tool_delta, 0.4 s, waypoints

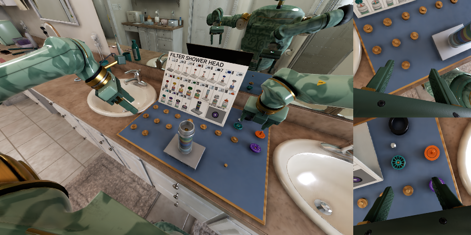R 308 354 325, 20 94 29, 82 0 -57, 70. L -168 285 352, 44 88 19, 41 -1 -91, 64. Base. Camera 492, 0 71 71, 100 0 0

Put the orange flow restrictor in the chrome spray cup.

R539549552513513471500 L500500500
